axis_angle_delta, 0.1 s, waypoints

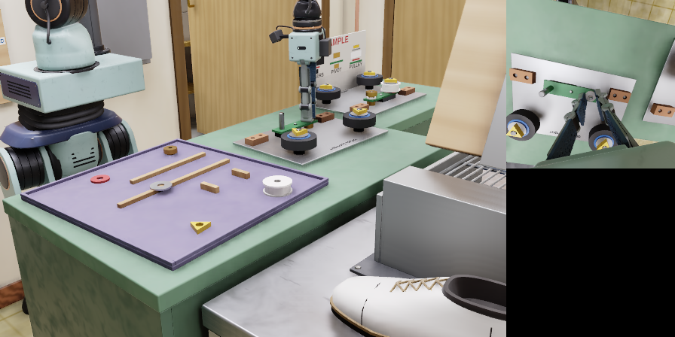R 472 348 46, 1 0 -100, -42 91 0, 21. Base. Camera 1318 -659 417, -67 65 -36, 71 71 -4

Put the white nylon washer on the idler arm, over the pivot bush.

position: 0.1 0.1 -0.1; rotation: 0.01 -0.97 0.23 0.2; gripper: 3.1
base: 0.0 0.0 0.0
